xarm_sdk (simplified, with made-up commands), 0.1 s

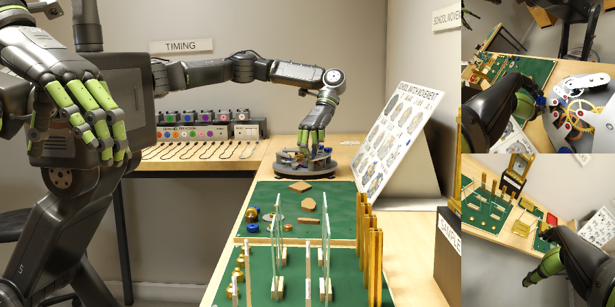R 349 -457 254, 0 0 -100, 100 0 0, 96, tips 15 -12 123, 21 106 124, 4 106 125, -13 107 122, -28 104 102. L 454 382 67, 0 -1 -100, 41 91 -1, 17, tips 15 -30 124, 23 -62 125, 6 -62 125, -10 -42 56, -22 -42 51. Base. Camera 683 -835 344, -36 91 -21, 93 35 -5
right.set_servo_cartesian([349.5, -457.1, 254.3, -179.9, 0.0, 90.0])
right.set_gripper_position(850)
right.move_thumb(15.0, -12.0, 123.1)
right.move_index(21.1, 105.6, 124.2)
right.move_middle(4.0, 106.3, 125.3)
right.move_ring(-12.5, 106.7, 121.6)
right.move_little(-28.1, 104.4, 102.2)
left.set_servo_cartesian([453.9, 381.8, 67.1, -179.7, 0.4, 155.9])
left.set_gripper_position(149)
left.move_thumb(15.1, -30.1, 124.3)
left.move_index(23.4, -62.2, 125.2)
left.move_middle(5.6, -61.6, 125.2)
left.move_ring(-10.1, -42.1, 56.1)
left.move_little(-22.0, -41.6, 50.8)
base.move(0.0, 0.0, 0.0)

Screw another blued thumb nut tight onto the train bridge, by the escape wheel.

right.set_servo_cartesian([349.6, -457.2, 254.4, -179.9, -0.1, 90.0])
left.set_servo_cartesian([454.0, 382.2, 67.1, -179.6, 0.3, 158.4])
left.set_gripper_position(20)
left.move_thumb(15.1, -35.1, 123.3)
left.move_index(23.4, -60.2, 124.2)
left.move_middle(5.6, -59.6, 124.2)
left.move_ring(-10.6, -41.6, 56.7)
left.move_little(-21.7, -41.6, 50.7)
